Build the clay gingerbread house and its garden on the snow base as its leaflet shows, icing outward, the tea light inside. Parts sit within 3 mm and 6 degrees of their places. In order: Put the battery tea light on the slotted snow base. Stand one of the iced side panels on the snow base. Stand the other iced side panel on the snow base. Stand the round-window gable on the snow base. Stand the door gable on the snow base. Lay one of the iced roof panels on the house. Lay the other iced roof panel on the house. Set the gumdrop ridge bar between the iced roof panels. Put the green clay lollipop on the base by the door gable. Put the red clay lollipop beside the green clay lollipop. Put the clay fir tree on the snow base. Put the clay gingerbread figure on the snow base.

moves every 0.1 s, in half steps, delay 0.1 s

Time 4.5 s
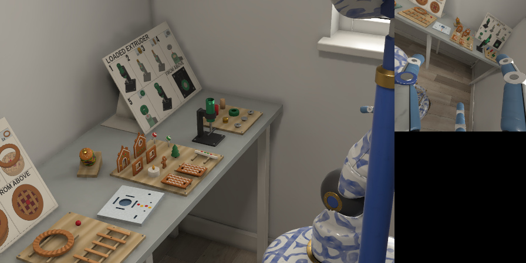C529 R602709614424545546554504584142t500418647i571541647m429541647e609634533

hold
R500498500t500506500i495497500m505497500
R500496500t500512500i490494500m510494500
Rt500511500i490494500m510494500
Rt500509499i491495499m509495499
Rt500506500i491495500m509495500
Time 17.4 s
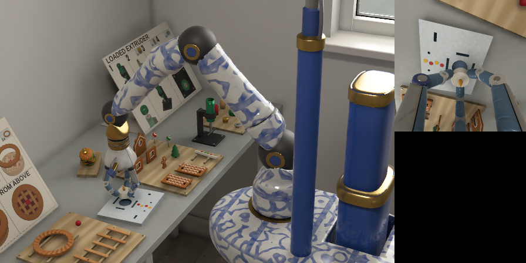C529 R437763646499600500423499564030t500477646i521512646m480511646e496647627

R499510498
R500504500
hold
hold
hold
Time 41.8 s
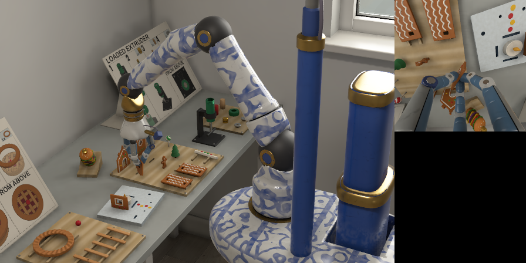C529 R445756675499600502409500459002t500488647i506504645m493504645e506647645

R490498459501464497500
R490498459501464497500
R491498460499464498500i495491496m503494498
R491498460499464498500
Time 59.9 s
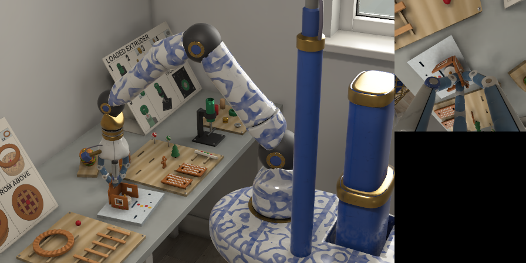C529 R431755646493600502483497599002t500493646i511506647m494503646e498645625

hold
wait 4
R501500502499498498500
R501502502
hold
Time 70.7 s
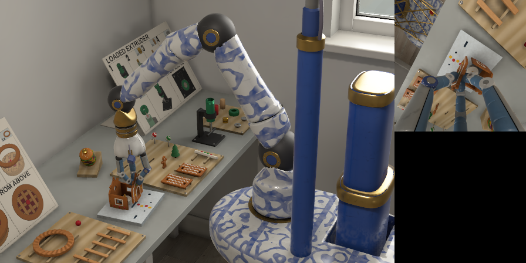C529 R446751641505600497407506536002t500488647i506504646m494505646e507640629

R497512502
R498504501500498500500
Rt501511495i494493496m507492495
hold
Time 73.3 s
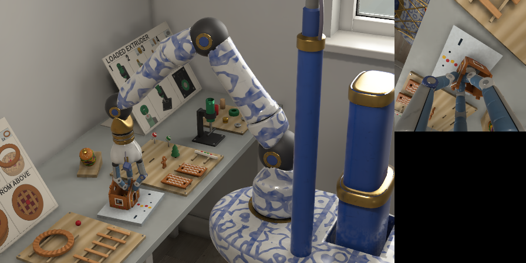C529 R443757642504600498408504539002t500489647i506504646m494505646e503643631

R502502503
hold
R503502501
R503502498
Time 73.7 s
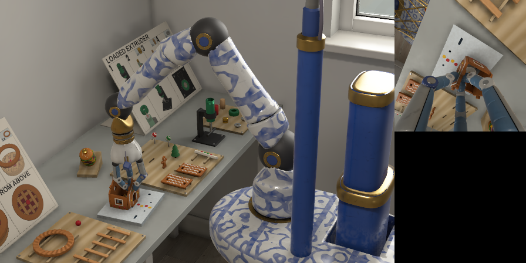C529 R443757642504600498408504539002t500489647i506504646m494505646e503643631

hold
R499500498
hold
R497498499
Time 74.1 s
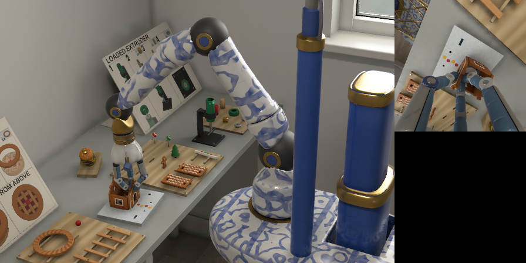C529 R443757642504600498408504539002t500488647i506504646m494505646e503643631

R497500499
hold
R501502502
hold
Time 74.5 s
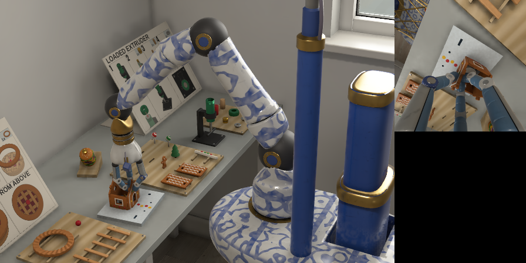C529 R443757641504600498408504539002t500488647i506504646m494505646e503643631

hold
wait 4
R500502500
R500504500t501508496i495494497m505494497
R500504500t500503499i498498499m502498499
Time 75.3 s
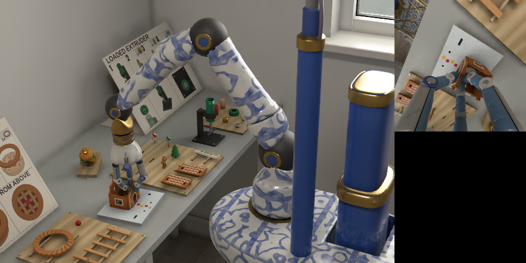C529 R443757642504600498408504539002t500488647i506504646m494505646e502643631

Rt500499500i501500500m499500500
Rt500499500i501501500m499501500
Rt500498500i502501500m498501500
Rt500498499i502501499m498501499
Rt500495499i507503499m494503499
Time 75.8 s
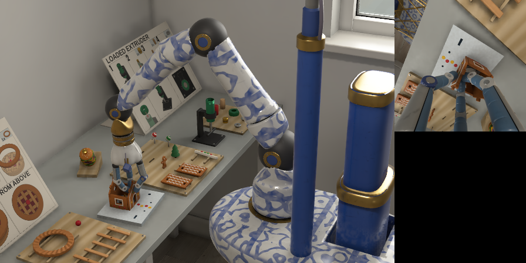C529 R443758642504600498408504539006t500486647i507506647m492506646e502644631

Rt500496499i507503500m494502500
Rt500499500
hold
R500500500
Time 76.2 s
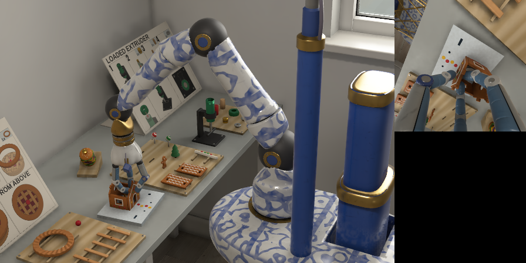C529 R443758642504600498408504539017t500482646i514508646m487508646e502644631

Rm499500501
hold
R500494500
R500484500
R501466502500502500500
R500448504500506500500
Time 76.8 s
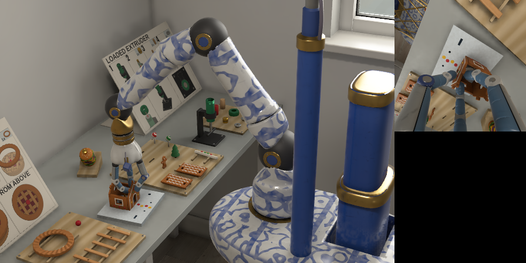C529 R443756642504600498408504539018t500483647i515509646m485508647e503643631

R508452509500516500500t500494500i505502500m495503500
R518476517503528501500t500489500i510505500m490506500
R523498521503534501500t500484500i514508500m486508500
R526504522500536500500t500483500i515509500m485509500
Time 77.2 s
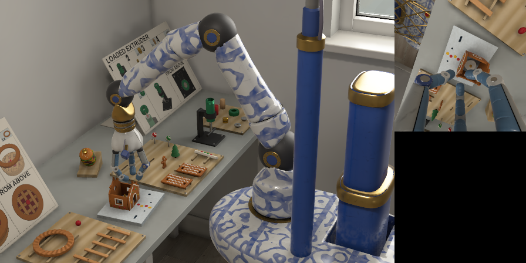C529 R445748644503600499413503549028t500477647i519511646m481511647e508640629

R524506523500538500500t500483500i516509500m484509500
R526506522500536500500t500486500i513508500m487508500
R526506522501536502500
R526504522501536502500
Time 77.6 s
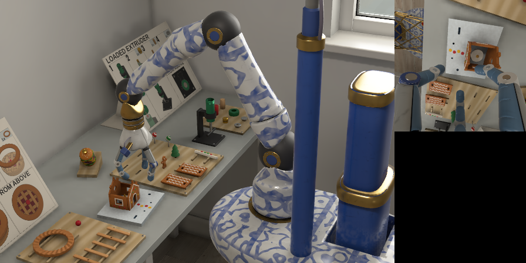C529 R450749648503600498428503569065t500458647i535520647m465520647e510639629

R525504524502538499500
R524506523502538499500
R526506522500536500500
R526504522501536502500
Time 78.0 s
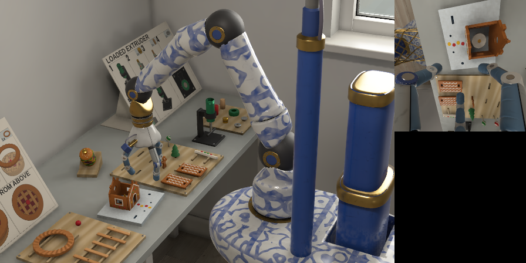C529 R455750653502600498449503586078t500453647i541524646m459524647e512638629

R527504523501536502500
R524504523500536500500
R526506522500538500500
R526506522500536500500e510498508
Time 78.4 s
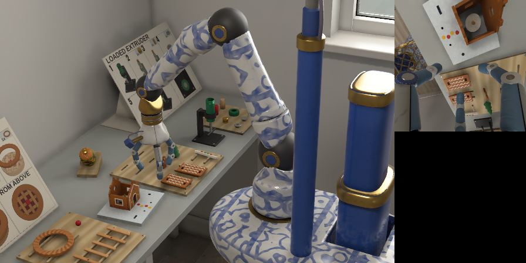C529 R461752659500600497478503598078t500453647i541524646m459524647e515637629

R526504522500536500500e511498510
R524506523500536500500
R526506522500538500500
R526506522500538500500
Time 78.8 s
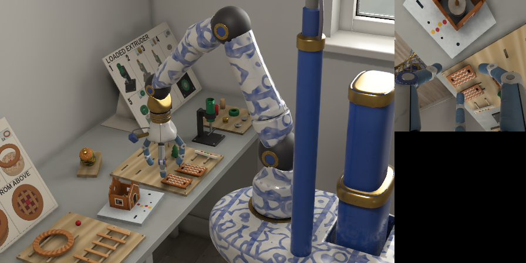C529 R466753663499600497505503600078t500453647i541524646m459524647e516636630

R526510522500536500500
R524518523500536500500
R523524521500534500500
R521530518500530500500
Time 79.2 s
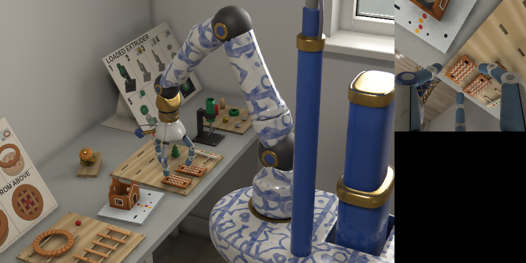C529 R471755667498600497530504595078t500453647i541524646m459524647e517637632

R516530514500522500500
R509528506500512500500
R503520501
hold
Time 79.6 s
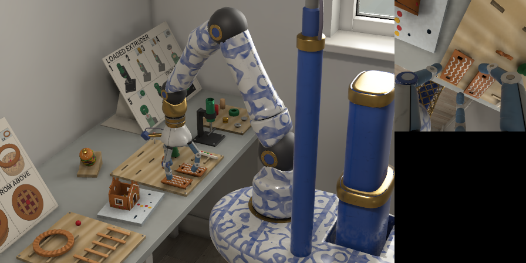C529 R475762671498600496548504587078t500453647i541524646m459524647e514639635

hold
hold
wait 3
R500506500
R502514499500498500500
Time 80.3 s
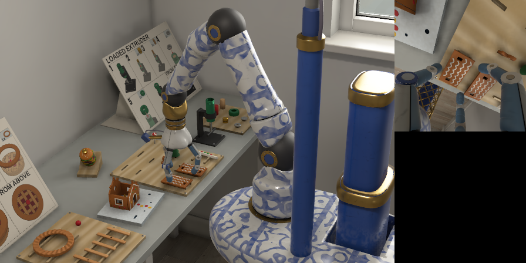C529 R475763671498600497549504587078t500453647i541524646m459524647e514639635

R502520499
R502522499499498503500
R501522497
R500518500
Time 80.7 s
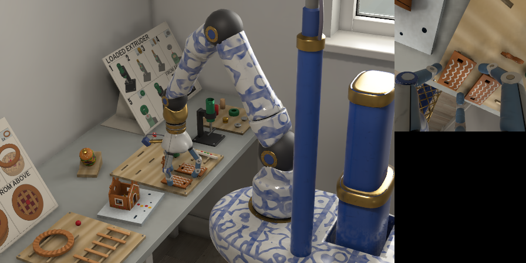C529 R475766671498600496548504588078t500453647i541524646m459524647e512640637

R500508500
hold
Rt500506500i495497500m505497500
Rt500511500i490494500m509494500
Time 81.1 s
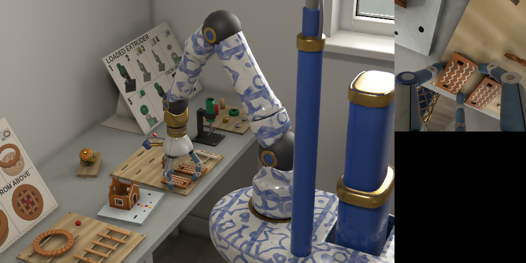C529 R475769671497600496547505588078t500453647i541524646m459524647e511641639

Rt500503500i496497500m505497500
Rt500506498i492495498m509495498
Rt500509497i491493497m511493497
Rt500509498i491494497
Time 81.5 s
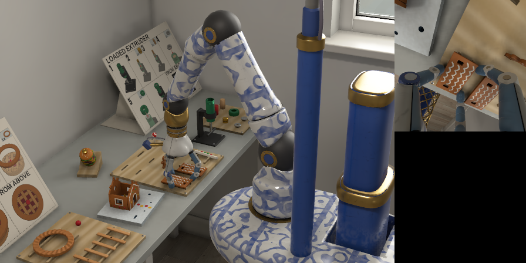C529 R475769671497600496547505588064t500458646i533520646m467521646e511641638

Rt500511498i492493498m508493498
Rt500512498m505493499
Rt500511498i496493499m504493499
Ri495494499m505494498
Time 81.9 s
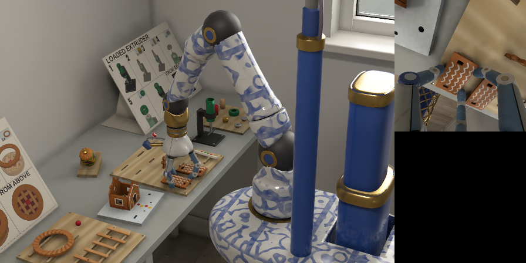C529 R475769671497600496547505588058t500458646i528520645m472520645e511641639

hold
R500494500
R499484498
R491474496497500502500
R477468493489498505500
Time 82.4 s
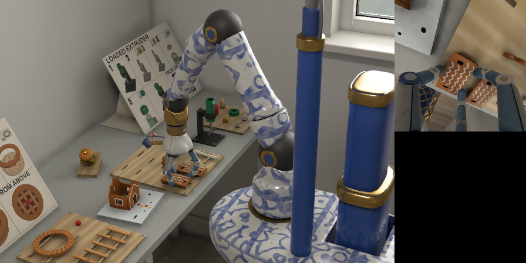C529 R475767670497600496547505588057t500458646i527520645m473520645e512641638

R464470488479496508500
R452476483471494511500
R445480481466492514500
R443482482465492515500
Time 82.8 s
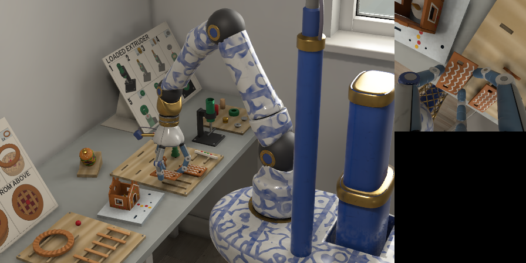C529 R468761668492598483544519588056t500458646i527520645m473520645e513641640

R443484482466494517500
R442484480466494517500
R442484480467494516500
R443486482467494516500
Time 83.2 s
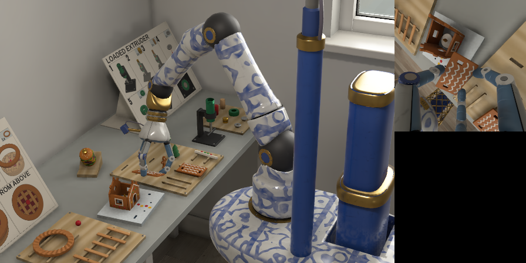C529 R453757662482588456535547581056t500458646i527520645m473520645e511646649

R448488481470496517500i497493498m503493499
R455494481474496514500
R467502481482498509500
R480512484492500505500
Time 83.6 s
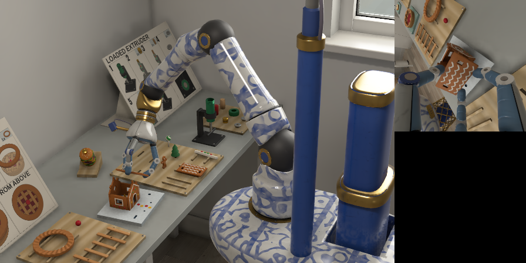C529 R443754657476575439526566571056t500458646i527520645m473519645e508654657

R491510487
R498506494498500501500
R499502498498500501500
hold
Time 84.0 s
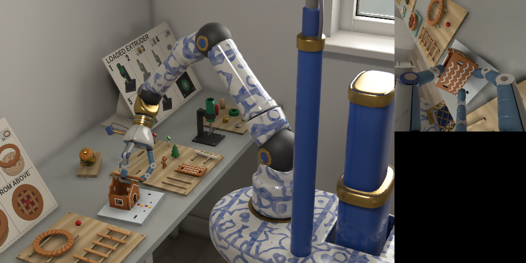C529 R441756655475573437525568569056t500458646i527520645m473519645e506656659

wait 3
Ri497492499
hold
hold
R502502499502500499500
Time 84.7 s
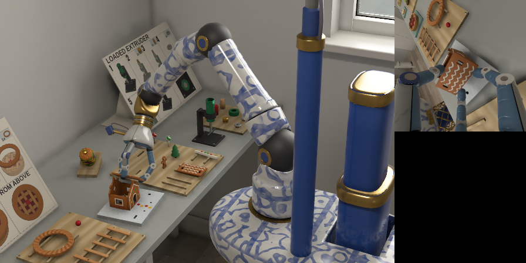C529 R441756655474573437525568569056t500458646i527519645m473519645e506656659

R501506497i496494498m504494498
R501506497501500497500
R499504498
R499502498
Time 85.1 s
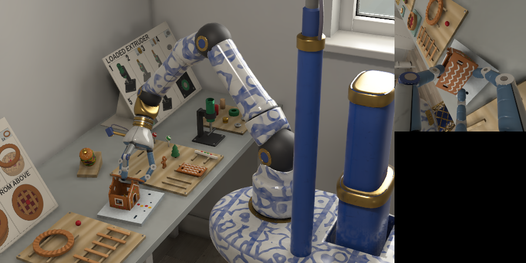C529 R441757655475574437526567569056t500458646i527520645m473519645e506656659

R498502497
R500504496
R500504496
hold
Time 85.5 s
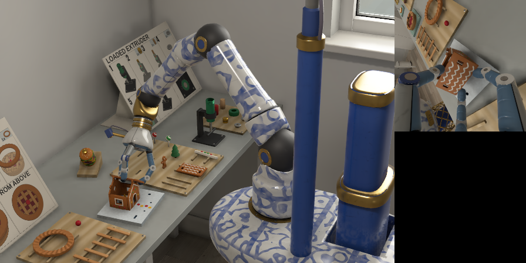C529 R441757654475574437526567569056t500458646i527520645m473519645e505657659

hold
hold
hold
R500500500
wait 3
R499502498501502502500
R499504498t500508499i497495499m502495499
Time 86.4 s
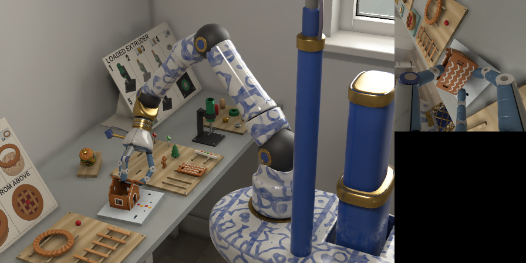C529 R441758654475574437526567569056t500458646i527520645m473519645e505657659

R499504498t500503500i499498500m501498500
Rt500499500i501500500m499500500
R501502497i501501500m499501500
Rt500499500i502501500m498501500
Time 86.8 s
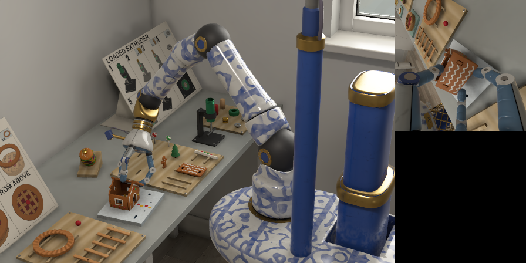C529 R440759654474574438526567569059t500456647i528520645m472520645e505657659

Rt500498500i502501500m498501500
R500498500t500495499i507503500m493503500
Rt500494500i510503501m490504501
Rt500497500i509502501m490503501
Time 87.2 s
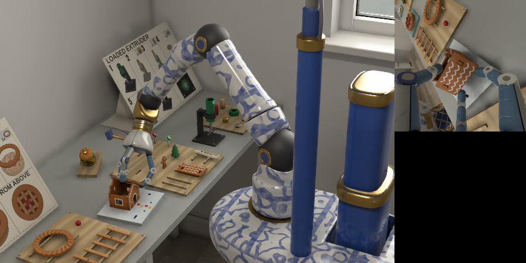C529 R440759654474574438526567569068t500453646i532522645m468522645e505657659

Rt500501500i506501501m493501501
Rt500502500
Ri502500500
hold
R501498502i501500500
R503492508
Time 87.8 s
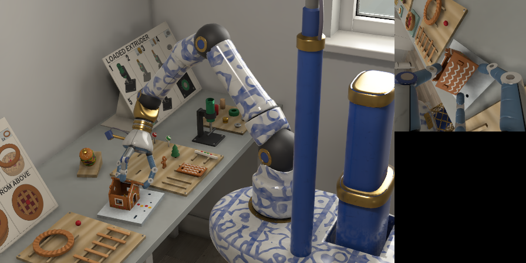C529 R440759654474574438526567569078t500452646i540524646m460524646e505657659

R509486513
R523482525505502497500
R539482539513502494500
R558490546521502489500
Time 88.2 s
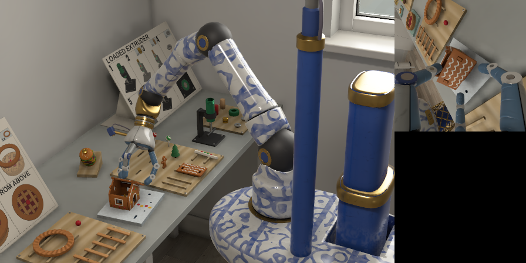C529 R443756657474575439527566570078t500452646i541524646m460524646e507655658

R572502549528504484500
R576508549533504484500
R578508548534504483500
R578508548533504481500
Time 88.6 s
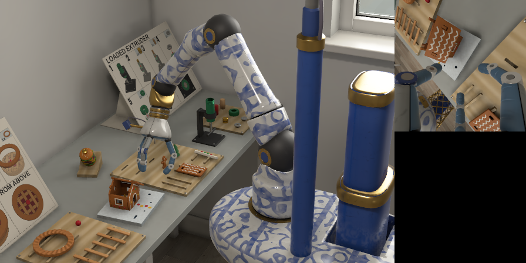C529 R457757667480587455534549580078t500452646i541524646m459524646e512648653

R578508548534504483500
R576510549533504484500
R575510547533504484500
R566512541531504485500
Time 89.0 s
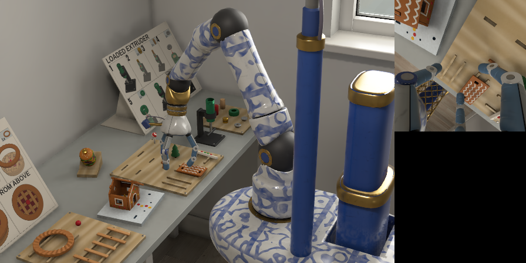C529 R474759679490597478542524588078t500452646i541524646m459524646e516642646

R555514534526502488500
R533516522516502492500
R515518509
R504512502503500498500
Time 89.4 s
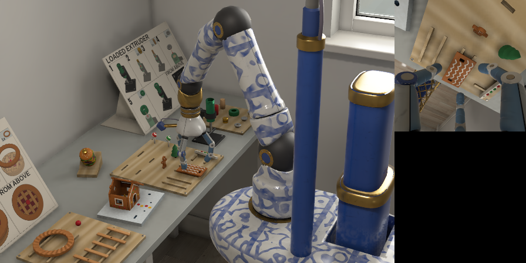C529 R485762686497600495545506589078t500452646i541524646m459524646e517640643

R501504502
R500500500
hold
hold
hold
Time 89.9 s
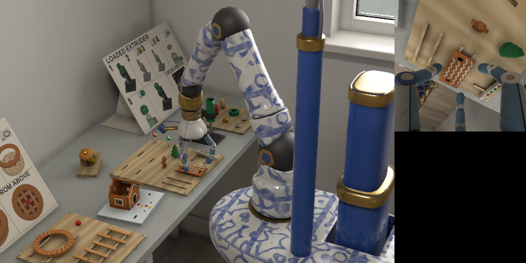C529 R486764687498600497545504589078t500452646i541524646m459524646e517641643

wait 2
R500506500
R500512500500498500500
R500518500
R502520499501498502500
R502518499
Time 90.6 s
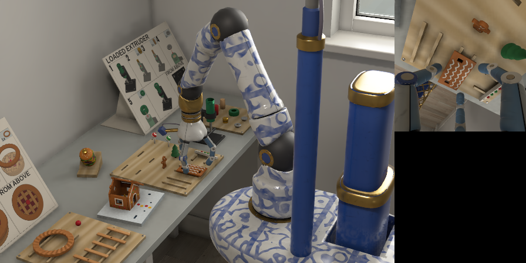C529 R486766687498600497544504589078t500452646i541524646m459524646e516642644

R500514500
R500508500
hold
hold
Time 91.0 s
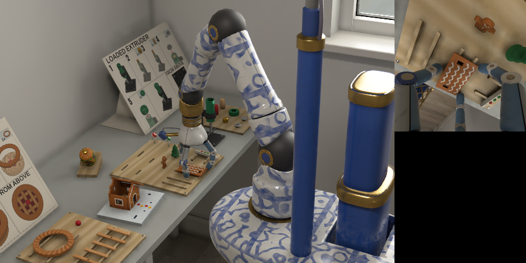C529 R486769687497600497544504590078t500452646i541523646m459524646e515643646

Rt500503500i498499500m502498500
Rt500508500i493496500m507496500
Rt500501500i498499500m501499500
Rt500504500i494496500m506496500
Rt500507499i490494498m510494498
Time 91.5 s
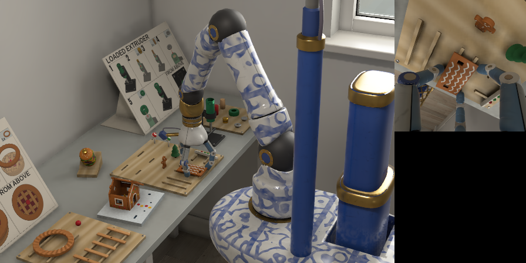C529 R486769687497600497544504590071t500457646i538522646m463522646e515643646

Rt500510499i488493498m512493498
Rt500509498
Rt500512498i491493498m509493498
Ri494494499m506493499
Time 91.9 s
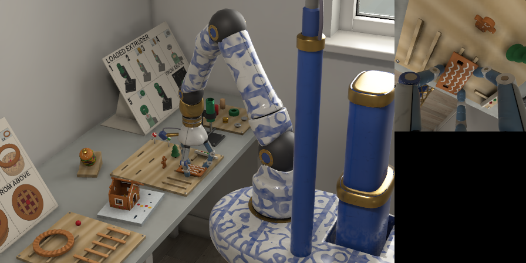C529 R486769687497600497544504590058t500458646i529520645m471520645e515643646

hold
Rt500511498i497493499m503493499
hold
Ri495493498m505493498
hold
R500502500
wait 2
R500490500
R500474500500498500500
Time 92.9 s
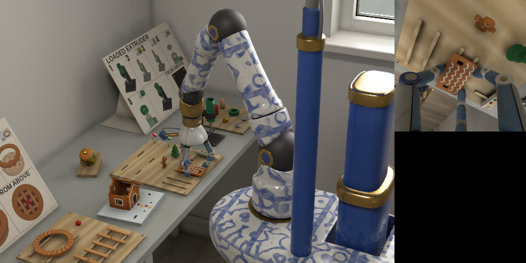C529 R486769687497600497544504590056t500458647i527519645m473520646e515643646

R495450496500492500500
R492428491502486499500
R486410485506478498500
R481408481508470497500
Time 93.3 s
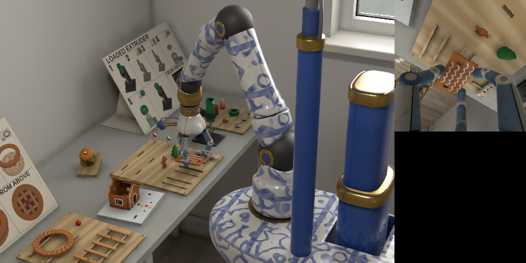C529 R485757685498600498537502593056t500458647i527519645m473519646e519639640

R477428479507464496500
R476454477506462494500
R476478477506464494500
R478492476507464496500
